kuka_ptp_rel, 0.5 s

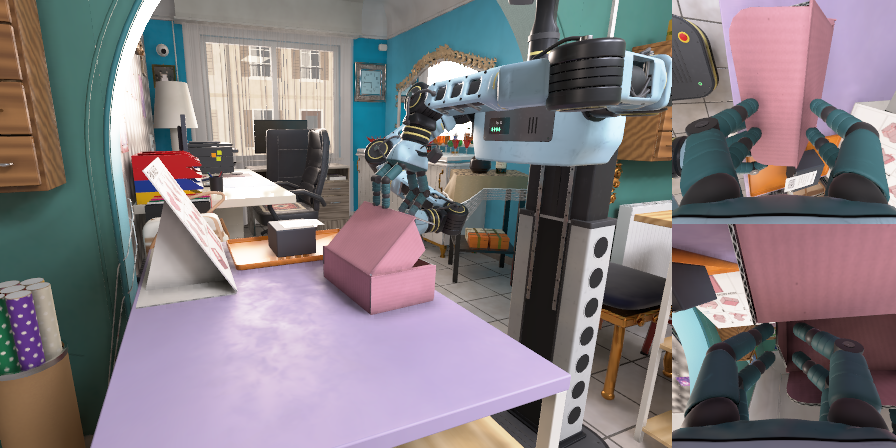R joints 56 27 -119 112 -42 -107 30, 450 -91 912, 100 -9 -1, 9 99 10, 19, tips 18 -18 131, 19 17 131, -19 17 131, -19 -18 131. L joints 89 19 -93 107 71 -86 -92, 451 -4 979, 31 0 -95, 95 0 31, 53, tips 19 35 131, 19 -34 131, -19 -34 131, -19 34 131. Torso joints 720. Base. Camera 908 674 1130, -41 -88 -23, -90 43 -1

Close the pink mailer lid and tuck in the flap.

R: PTP_REL {A1 3.61, A2 28.59, A3 6.98, A4 23.38, A5 11.08, A6 27.48, A7 -3.84}
R: GRIP(19.7)
L: PTP_REL {A1 0.02, A2 0.02, A3 0.04, A4 -0.07, A5 0.06, A6 0.00, A7 -0.10}
